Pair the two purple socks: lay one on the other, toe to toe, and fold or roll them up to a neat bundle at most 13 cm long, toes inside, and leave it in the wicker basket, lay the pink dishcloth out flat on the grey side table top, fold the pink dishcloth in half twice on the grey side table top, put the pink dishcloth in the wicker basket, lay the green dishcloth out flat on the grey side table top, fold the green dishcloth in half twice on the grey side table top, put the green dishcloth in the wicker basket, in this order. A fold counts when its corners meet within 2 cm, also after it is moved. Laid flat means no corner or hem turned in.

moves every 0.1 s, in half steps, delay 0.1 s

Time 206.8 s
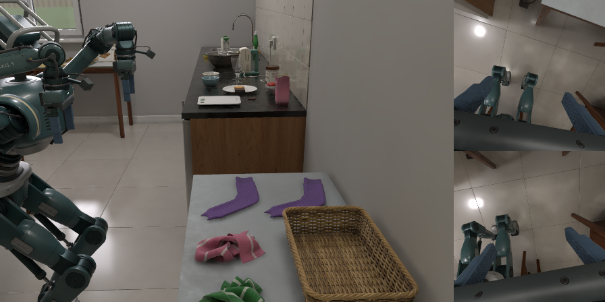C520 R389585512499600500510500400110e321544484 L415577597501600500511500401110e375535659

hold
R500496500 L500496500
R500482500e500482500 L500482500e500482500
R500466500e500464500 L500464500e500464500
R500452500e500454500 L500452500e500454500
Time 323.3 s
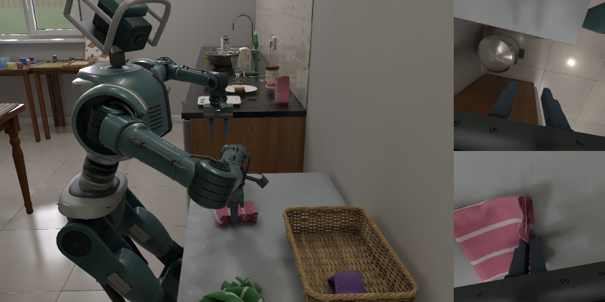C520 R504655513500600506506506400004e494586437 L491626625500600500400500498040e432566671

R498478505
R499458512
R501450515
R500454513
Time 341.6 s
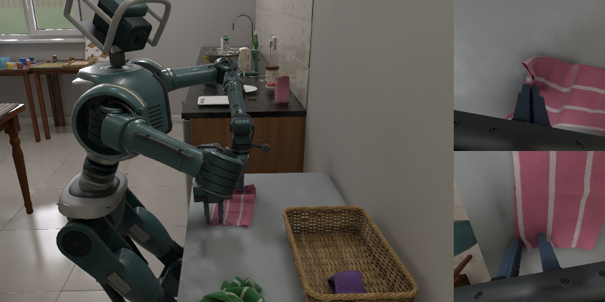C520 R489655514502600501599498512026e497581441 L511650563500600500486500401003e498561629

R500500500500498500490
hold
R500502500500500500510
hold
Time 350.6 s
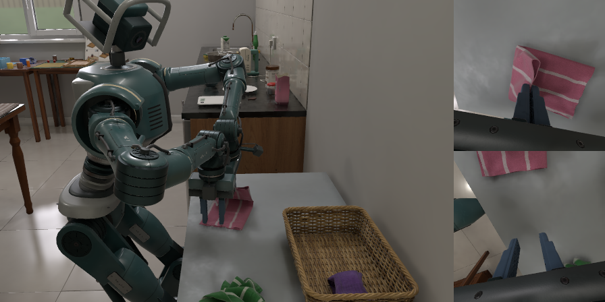C520 R491634477500600501599500485032e465569409 L504636528508595530477531408003e504552584

R508490456497500499500 L492526460510504498500
R505494478 L497516479
R501498493
hold
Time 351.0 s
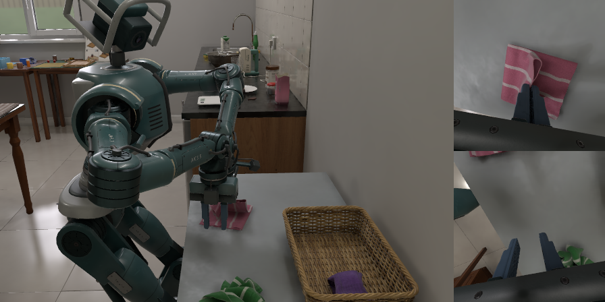C520 R492632469500600500599500485032e454568405 L502640521510593536475537411003e502558569

hold
hold
hold
hold
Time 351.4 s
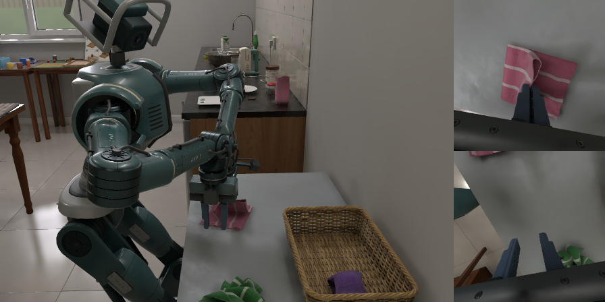C520 R492632469500600500599500485032e454568405 L502640521510593536475537410003e502558569

hold
R501500488 L496496491503498512500
R501500478 L492490482506496522500
R501502473 L488488479507494525500
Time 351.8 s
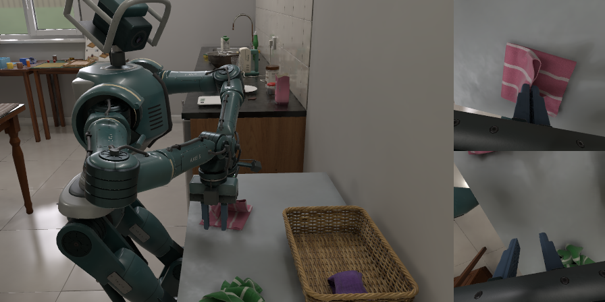C520 R492632467500600500599500485032e452567404 L502639519502593538474537411003e501560568

R501500478 L490488483507496525500
R500500487 L493494490505498515500
hold
hold
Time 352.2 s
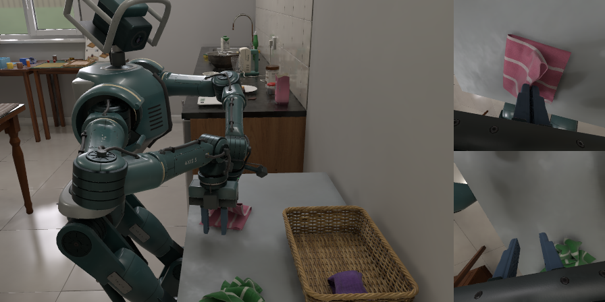C520 R492632464500600500599500485032e448567403 L500638517490591541472537411003e501563565

R500500500 L500500500
hold
hold
hold
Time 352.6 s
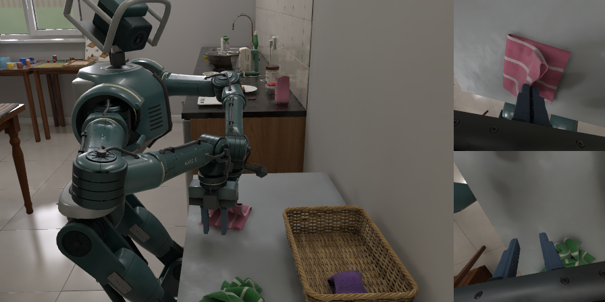C520 R492632464500600500599500485032e448567403 L500638517490591541472537411003e501563565

hold
L496512491
L491526485
L490536483501500497500
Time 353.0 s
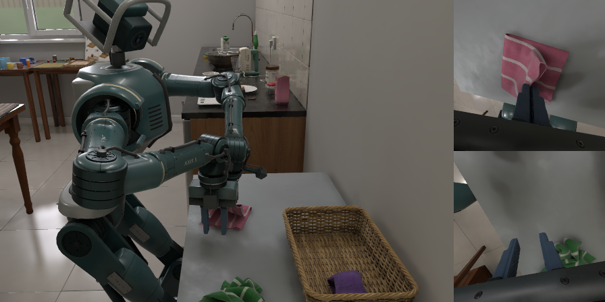C520 R492632464500600500599500485032e448567403 L499640515490591541472537412003e500565563

L492538484498502492500e493534486
L496538486497502488500e496540497
L499536489494504483500e498534501
L503530492492504479500e500530504
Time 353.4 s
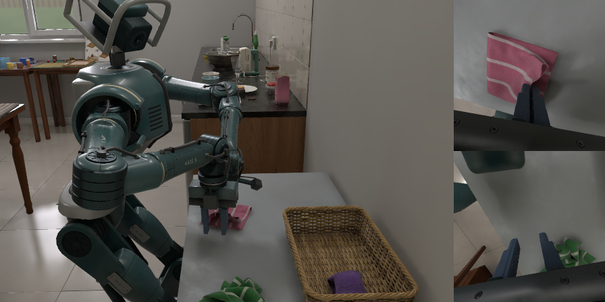C520 R492632464500600500599500485032e448567403 L498648512499592539473538411003e499572561

L504524494493504477500e501526511
L504514498495502485500
hold
L500500500
